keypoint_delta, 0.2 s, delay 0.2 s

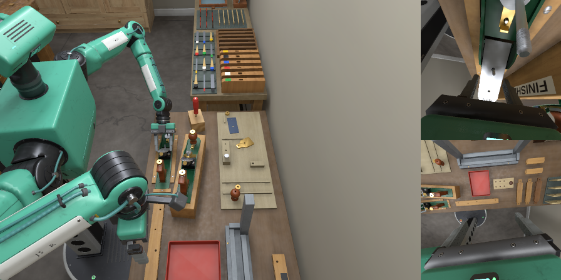R -151 593 251, 0 100 0, 12 0 -99, 110. L -233 1044 852, 1 71 -70, 100 -1 0, 56. Base. Camera 1116, -1 76 65, 100 1 0

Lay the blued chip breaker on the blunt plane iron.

R500500500 L510464529498499500498507510 B500500500
